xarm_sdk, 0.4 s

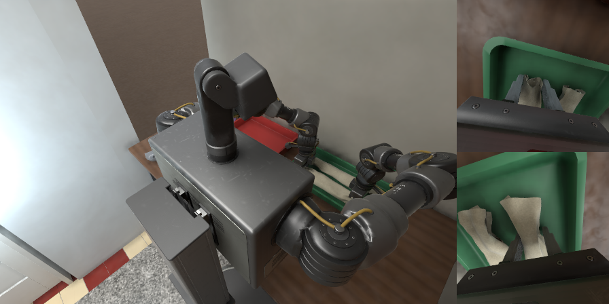R 579 -176 847, 6 0 -100, -100 -1 -6, 38. L 580 91 848, 7 0 -100, 100 2 7, 37. Base. Camera -171 -310 1755, 44 58 -68, 74 -67 -9
right.set_servo_cartesian([579.4, -176.3, 847.4, -176.3, 0.2, -89.2])
right.set_gripper_position(295)
left.set_servo_cartesian([579.9, 91.2, 847.6, 176.1, -0.1, 91.1])
left.set_gripper_position(288)
base.move(0.0, 0.0, 0.0)

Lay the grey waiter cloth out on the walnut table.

right.set_servo_cartesian([579.5, -176.2, 850.1, -176.2, 0.1, -89.2])
right.set_gripper_position(403)
left.set_servo_cartesian([579.6, 92.0, 850.5, 176.1, -0.1, 91.1])
left.set_gripper_position(404)
